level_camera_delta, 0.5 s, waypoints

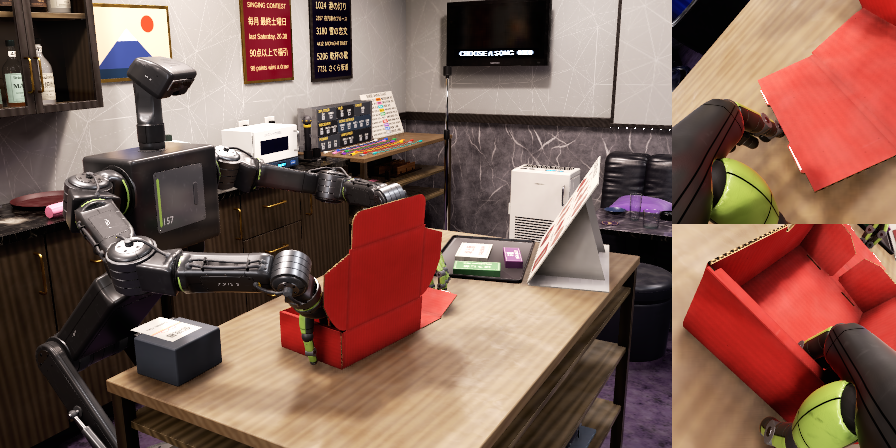R -47 574 1245, 0 100 0, 52 0 85, 26, tips 15 26 125, 21 68 125, 4 67 126, -13 68 121, -28 70 109. L 182 565 1603, 0 100 1, -67 -1 74, 96, tips 15 11 123, 21 -100 126, 4 -105 125, -13 -106 122, -28 -104 103. Base. Camera 592, -1 25 97, 100 3 0

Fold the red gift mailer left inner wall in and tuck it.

R499506500499500501503t500500500i500506501m500501501r500500500l500500500 L488469480500505499500t500498501i500496499m500503500r500502500l500501501 B500500500
